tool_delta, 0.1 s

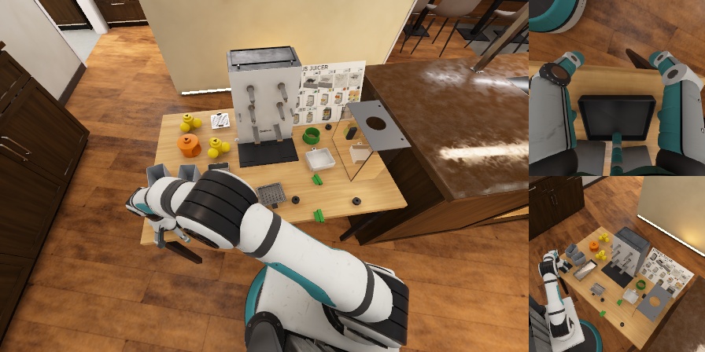R -362 794 252, -1 100 2, -75 -2 66, 148, tips 0 -82 147, 77 -25 147, 48 66 147, -48 66 147, -77 -25 147. Base. Head 16 58. Camera 815, 0 85 53, 100 0 0

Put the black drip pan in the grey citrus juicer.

R500500503500500500500t500500500i500500500m500500500r500499500l500500500
